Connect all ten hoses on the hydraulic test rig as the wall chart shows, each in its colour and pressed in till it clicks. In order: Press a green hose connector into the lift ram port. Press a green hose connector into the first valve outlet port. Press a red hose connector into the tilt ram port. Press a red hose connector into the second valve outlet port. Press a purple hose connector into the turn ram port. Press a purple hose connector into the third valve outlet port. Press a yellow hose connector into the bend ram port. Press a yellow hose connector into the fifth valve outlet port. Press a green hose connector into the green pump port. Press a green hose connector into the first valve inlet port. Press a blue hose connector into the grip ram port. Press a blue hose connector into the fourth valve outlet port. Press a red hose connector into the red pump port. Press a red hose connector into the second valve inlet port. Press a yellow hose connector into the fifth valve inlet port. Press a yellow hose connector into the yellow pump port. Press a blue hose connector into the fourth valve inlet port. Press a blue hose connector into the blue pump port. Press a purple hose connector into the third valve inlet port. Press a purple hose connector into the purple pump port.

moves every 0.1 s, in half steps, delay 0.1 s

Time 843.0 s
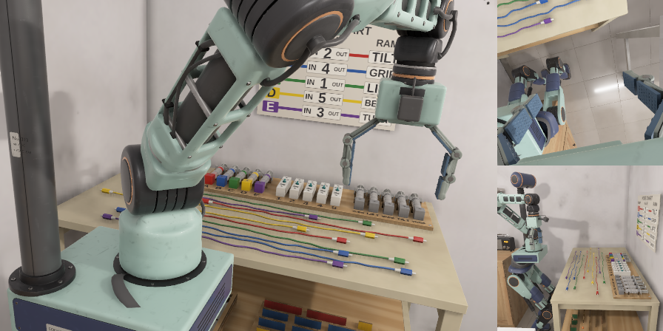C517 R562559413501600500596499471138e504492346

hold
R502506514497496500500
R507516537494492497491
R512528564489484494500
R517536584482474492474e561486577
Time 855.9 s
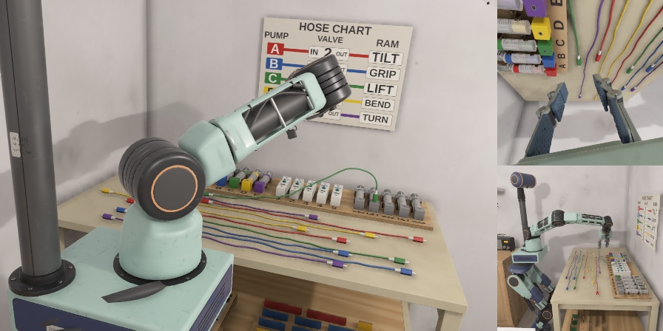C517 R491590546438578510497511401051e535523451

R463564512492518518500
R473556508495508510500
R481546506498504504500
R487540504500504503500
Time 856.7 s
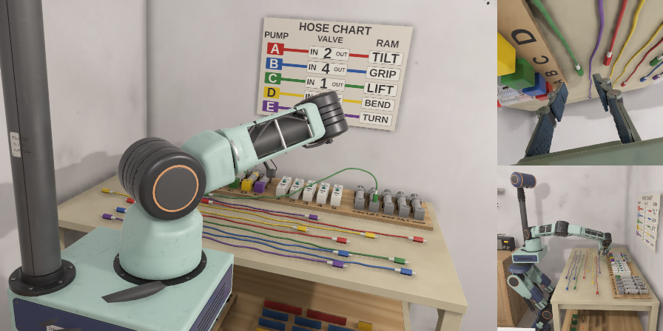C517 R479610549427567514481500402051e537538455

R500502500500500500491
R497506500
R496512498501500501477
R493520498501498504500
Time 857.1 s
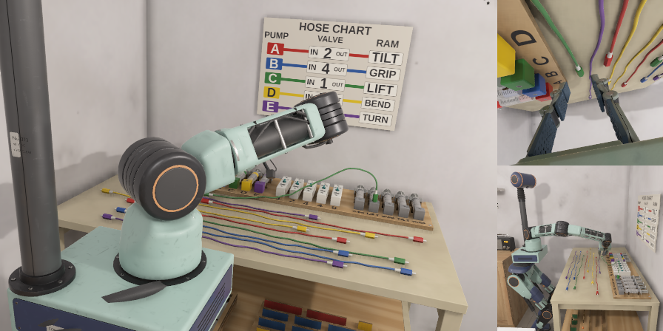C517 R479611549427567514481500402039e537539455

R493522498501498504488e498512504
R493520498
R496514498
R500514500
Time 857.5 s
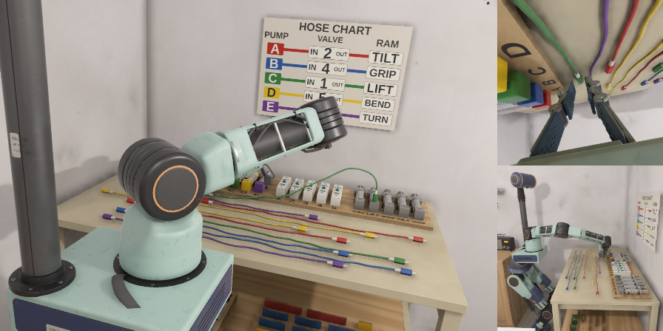C517 R477615549425565514482500402022e537541456

R500516500
R500510500
hold
R499506499500500500500
R499506499500500500479
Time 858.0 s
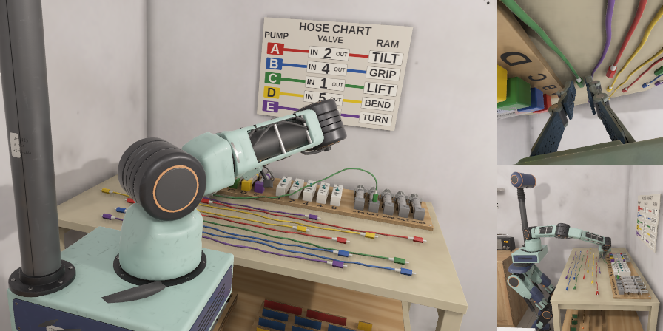C517 R478617549425565514482500402021e537543456

hold
hold
hold
hold
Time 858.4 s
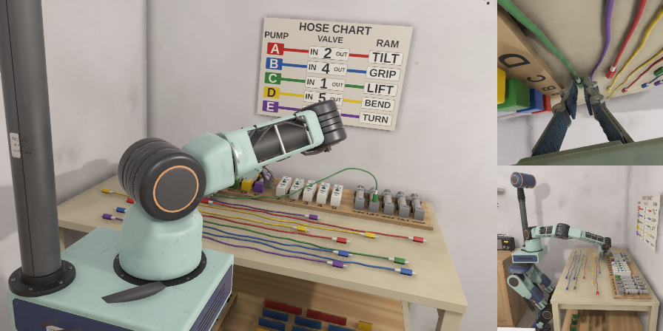C517 R477617549425565514482500402013e537543456

hold
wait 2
R506478500503494494500
R514450501508488488500
R522424504512482478500
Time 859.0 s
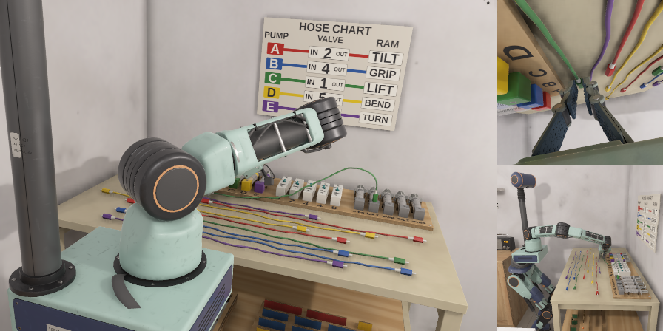C517 R478614549426566513485502401013e537541456

R528412507517476471500
R533408513520470466500
R536410519522468461500
R539412522522466461500
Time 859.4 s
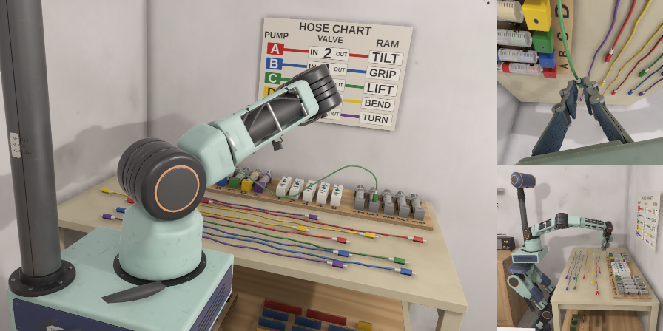C517 R485595551441580510507517402013e532526456

R539410522523466460500
R540410523523466460500
R540412523523466460500
R541418522523466460500
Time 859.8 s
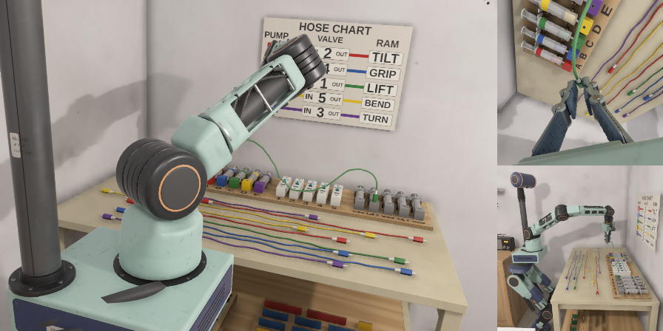C517 R493575556464592514538528412013e523513458

R541422522523466460500
R540428521523466460500
R544436522523466460500
R554438524522466461500
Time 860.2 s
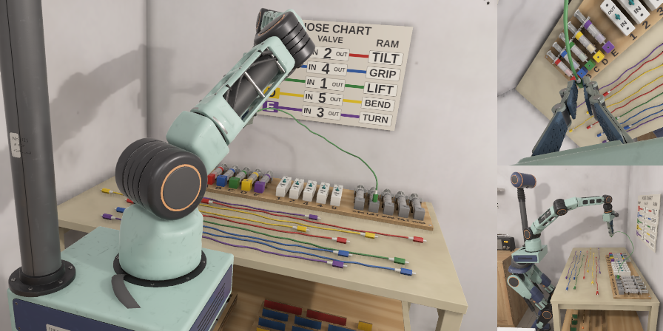C517 R502559561487596524567526431013e516504457

R567440526522468461500
R579458528523468463500
R588482529525466462500
R585516526523468463500
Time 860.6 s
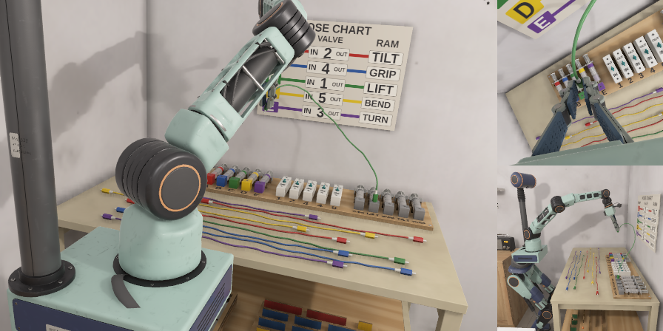C517 R518548567506592540588514454013e515499453

R577546520523472466500
R558582510521484478500e538498455
R540608502519496491500
R526624499516500497500
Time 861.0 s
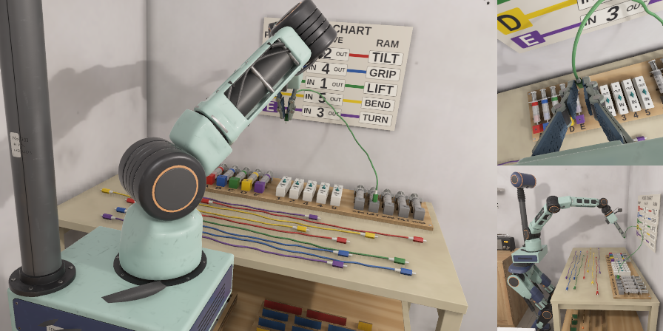C517 R533560571517581556596500471013e522499444

R516624497513500496500
R510608496511502498500
R504592496507502499500e518526508
R503578494504500499500e525536507
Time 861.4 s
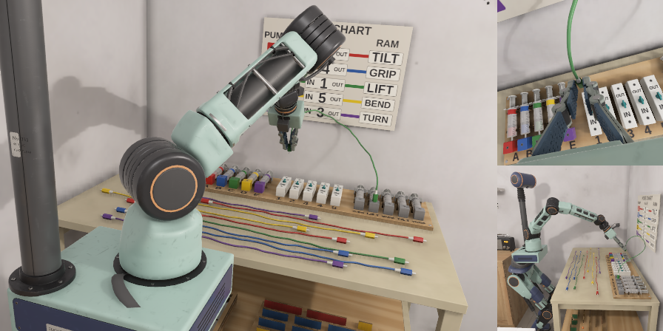C517 R536585570519575563596500471013e526501443

R503564497e527540506
R499552499e521536508
R499544499e518532508
R499528499
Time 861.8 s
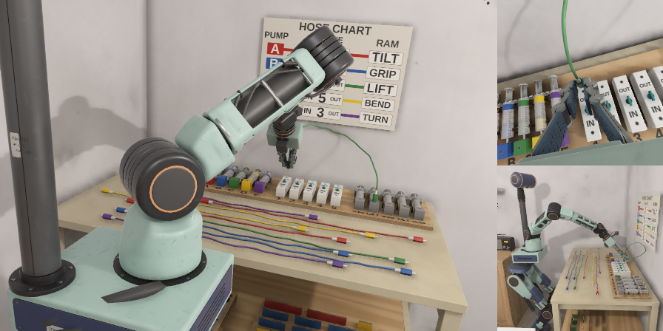C517 R537598570519574564596500471013e532510444

hold
R500500500
hold
hold
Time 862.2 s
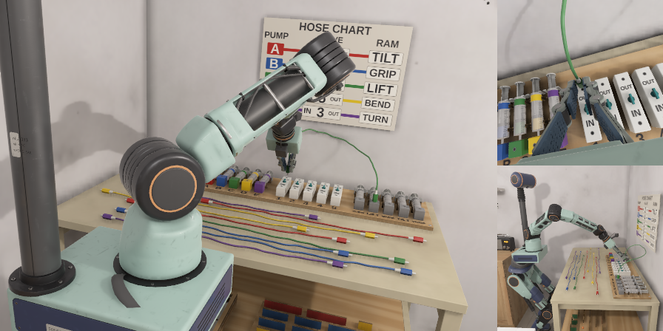C517 R537600570519574564596500471013e533512445

hold
R500506497
R499512496
hold
R499502499
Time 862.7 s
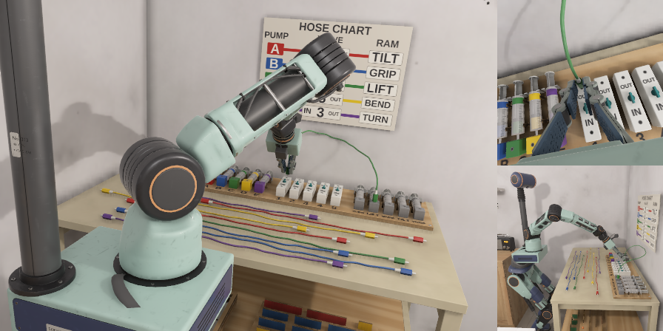C517 R536602569519574564596500471013e533512445

hold
hold
R499504501
R499508501
R500512500
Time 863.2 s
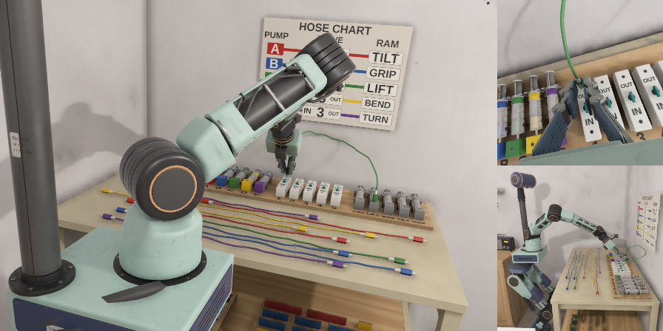C517 R536602569519574564596500471013e533512445

R499512499
R499518499
R499520499499500501500e511520501
R500526497e517528498
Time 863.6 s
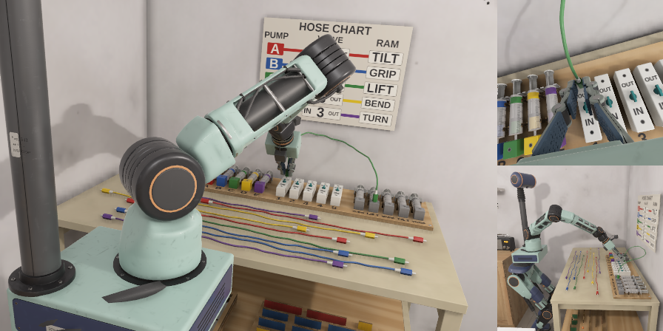C517 R536603569520573565596500471013e534513445

R500528497e516526499
R499526499e510520502
hold
hold
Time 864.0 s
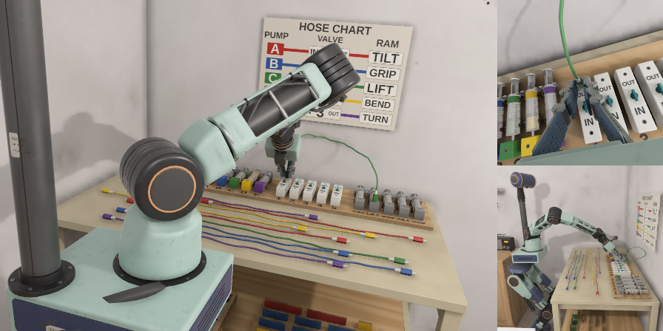C517 R536605569520573566596500471013e536517445

hold
R500508500499500501500
R500500500500500500500
R500498500
hold
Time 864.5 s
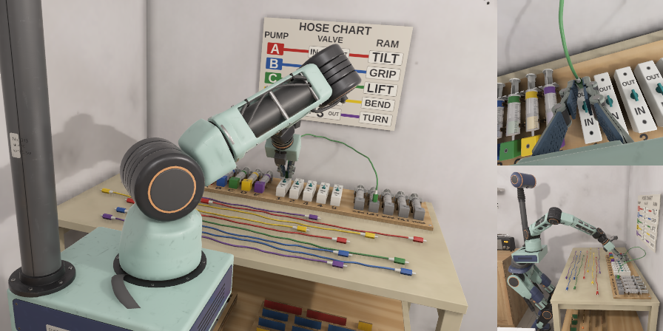C517 R536605569520573566596501471013e536517444

hold
R500498500500500500515
hold
R500500500
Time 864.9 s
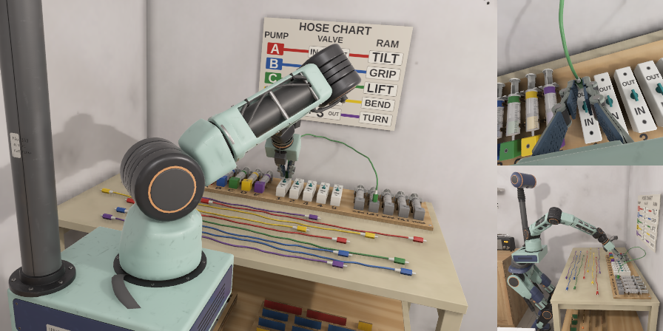C517 R536605569519573565596501471014e536517444

hold
hold
hold
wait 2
R497480484494496497500
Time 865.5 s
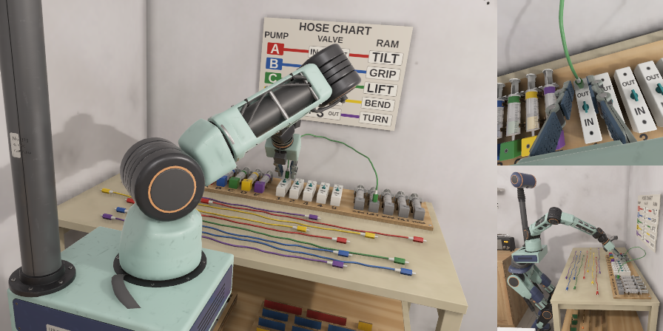C517 R536605569520573566596501471028e536517444

R493460466486490494500
R500446446477484489500
R512448433467478484504
R529460425461474481500
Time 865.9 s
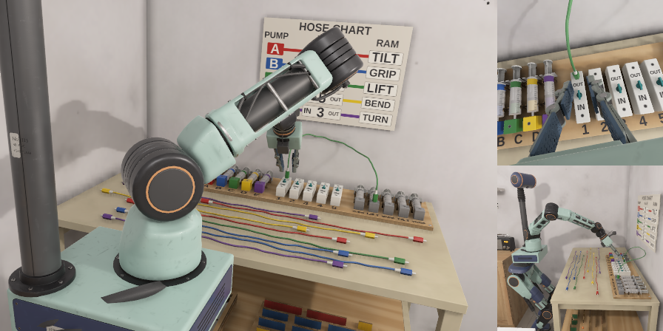C517 R536596560519579558598490480028e535510440

R545476424459472481507
R558486424457470479500
R568492426456470478503
R572496430456470478500
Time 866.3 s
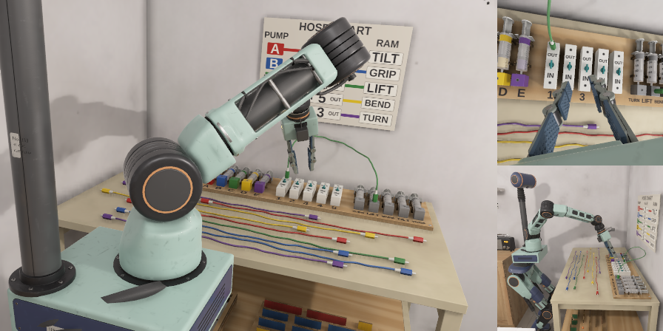C517 R547591544523590537596472507037e536506433

R573500434457472479503
R577500436456472478500
R580500436456470478503
R580500436456470478500
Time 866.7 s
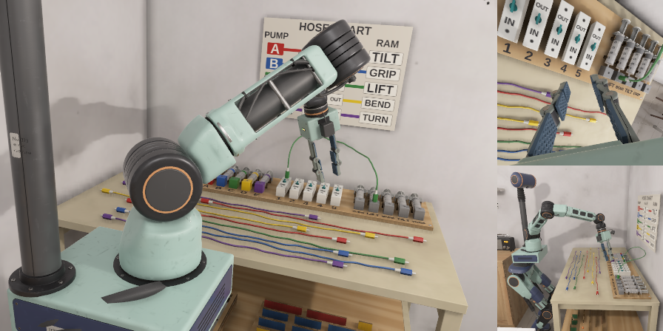C517 R563590530533593513585464538043e536507434

R580500436457472477503
R578500438457472477500
R580500439457472477503
R575504440457472477500
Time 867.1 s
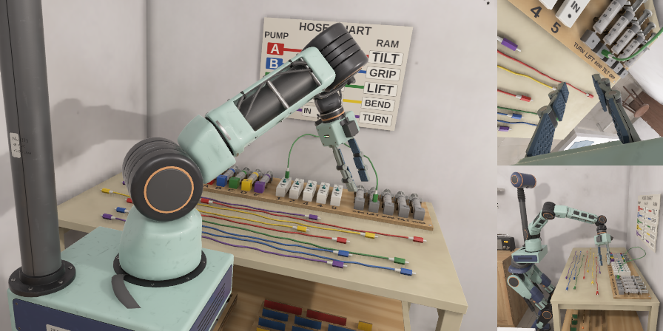C517 R581590516548587493568468566049e536508436

R574512442457472477500
R574524442459470478500e516522499
R571534444459472478500e529538490
R560538454461474478500e529542493
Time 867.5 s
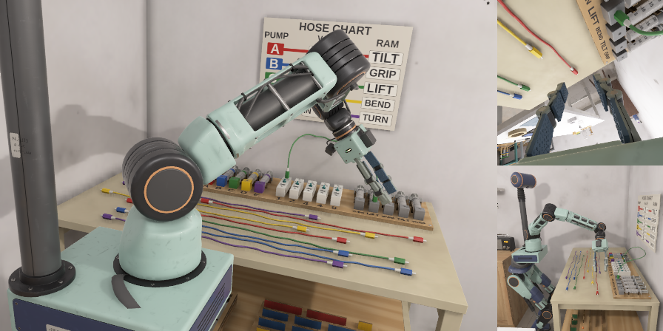C517 R597594504565574480547483587051e537511437

R547542466467476481500e520536501
R535540474478484488500e518536500
R529542482488492492500e522542494
R522542488490494495500e517538498
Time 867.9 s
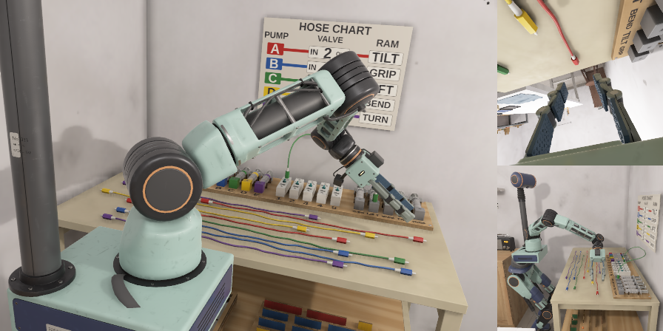C517 R607603497576560476532497595051e543519436

R514538495493496495500
R506522497497498497500
hold
hold
